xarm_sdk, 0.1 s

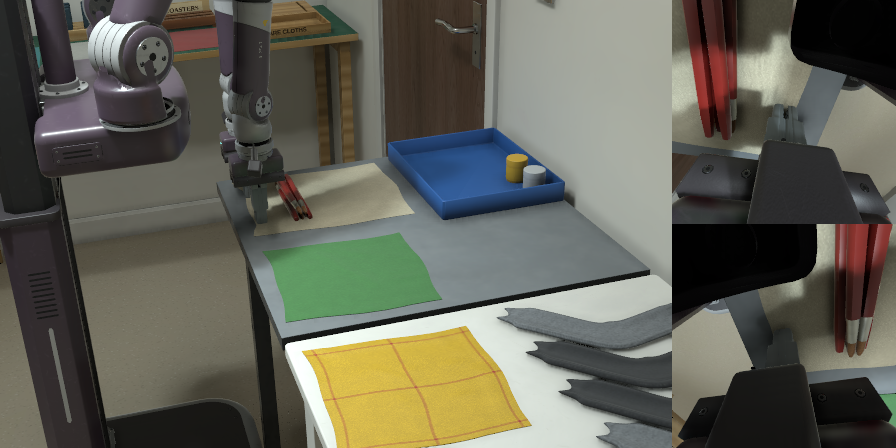R 260 -65 13, 0 0 -100, 100 0 0, 0. L 263 63 13, 1 0 -100, -100 1 -1, 4. Base. Camera 11 -1672 766, 21 88 -43, 96 -26 -5
right.set_servo_cartesian([260.0, -64.6, 13.2, 179.9, 0.0, 89.9])
right.set_gripper_position(0)
left.set_servo_cartesian([263.4, 62.7, 13.3, -179.6, -0.3, -90.3])
left.set_gripper_position(34)
base.move(0.0, 0.0, 0.0)

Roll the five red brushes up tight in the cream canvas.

right.set_servo_cartesian([260.4, -64.6, 11.7, 179.9, 0.0, 89.9])
right.set_gripper_position(63)
left.set_servo_cartesian([263.8, 62.7, 11.7, -179.5, -0.7, -90.3])
left.set_gripper_position(7)
